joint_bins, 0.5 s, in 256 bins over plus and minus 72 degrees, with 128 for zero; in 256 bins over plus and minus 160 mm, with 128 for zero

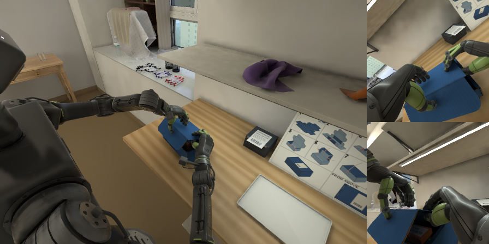R joints 25 33 -43 98 16 5 69, 542 -28 997, 35 88 -31, 75 -7 66, 2, tips 8 33 124, 20 47 121, 5 54 121, -12 61 121, -27 63 109. L joints 62 25 -61 111 29 -93 61, 521 49 1011, 12 -2 -99, -99 8 -12, 60, tips 13 -8 124, 21 -82 125, 4 -82 125, -13 -83 121, -28 -85 110. Torso joints 457. Base. Camera 102 -405 1518, 55 56 -61, 72 -70 1

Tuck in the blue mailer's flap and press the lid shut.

128 128 128 128 128 128 128 0 129 128 127 128 128 128 128 128 129 128 128 128 127 127 128 128 128 128 128 128 128 128 103 128 126 128 128 128 128 128 128 128 128 128 128 128 128 128 128 128 128 128
